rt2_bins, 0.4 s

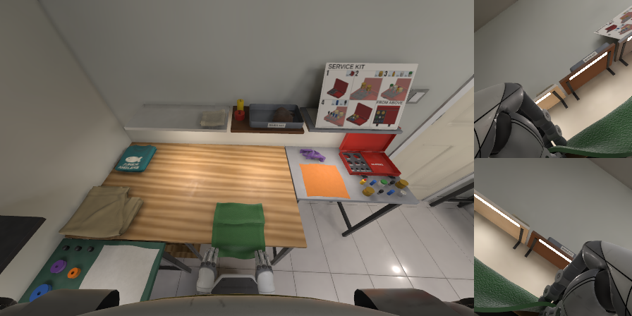R 286 -99 6, 89 3 -45, 45 1 89, 0, tips 16 38 136, 25 55 136, 7 55 137, -11 53 132. L 297 102 5, 89 -8 -45, -45 5 -89, 3, tips 16 -36 134, 25 -56 136, 7 -55 136, -11 -51 131. Base. Head 0 48. Camera 129 0 848, 67 0 -74, 0 -100 0

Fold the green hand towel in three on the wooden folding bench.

0 127 128 126 128 130 128 255 133 162 108 123 110 117 126 118 122 128 128 128 126 128 126 128 130 128 255 129 120 127 128 132 127 128 130 127 128 128 128 128 128 128 128 128
